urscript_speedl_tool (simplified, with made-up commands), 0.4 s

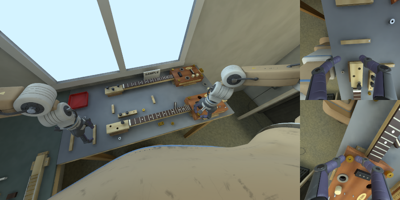R 311 580 267, 1 100 0, -61 1 80, 24, tips 0 -21 146, 0 20 146. L -312 545 140, 0 100 0, -25 0 97, 47, tips 0 32 146, 0 -32 146. Base. Head -14 57. Camera 647, 0 84 54, 100 0 0

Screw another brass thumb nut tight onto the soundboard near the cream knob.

right: speedl(in_tool([0.038, 0.014, -0.057, 0.00, 0.00, -0.35]), a=5)
right: rq_move(190)
right: set_thumb([0.000, -0.010, 0.000])
right: set_index([0.000, 0.010, 0.000])
left: speedl(in_tool([0.000, 0.000, 0.000, 0.00, 0.00, 0.00]), a=5)
left: rq_move(159)
left: set_thumb([0.000, 0.000, 0.000])
left: set_index([0.000, 0.000, 0.000])
set_base([0.000, 0.000, 0.000])
set_head([0.00, 0.00])
